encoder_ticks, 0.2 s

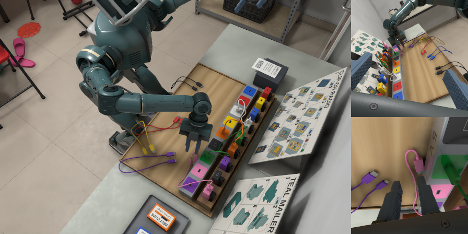R joints 121 32 -121 78 -82 92 -67, 558 -293 71, 9 -37 -93, 97 25 0, 25. L joints 110 58 -86 61 -11 96 -105, 477 287 305, -7 -98 -19, -77 18 -61, 110. Torso joints 204. Base. Camera 774 -768 1081, -29 47 -84, 85 52 0
3422,2418,668,2934,1110,3095,1284,25,3303,2712,1073,2739,1926,3143,852,110,204,0,0,2048

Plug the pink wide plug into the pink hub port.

3421,2417,661,2940,1098,3090,1291,25,3303,2712,1073,2739,1926,3143,852,110,204,0,0,2048
